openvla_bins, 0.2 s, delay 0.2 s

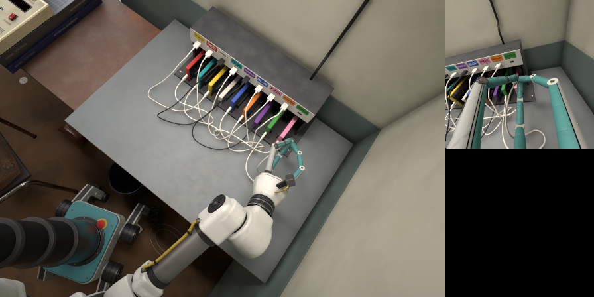R 186 -11 752, 45 -66 60, 44 75 49, 2, tips 0 -9 199, 3 2 197, -8 6 199. Base. Camera 841, 8 -31 -95

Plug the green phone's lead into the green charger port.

128 134 128 113 132 134 0 128 128 128 128 128 128 128 127 128 128 128 128
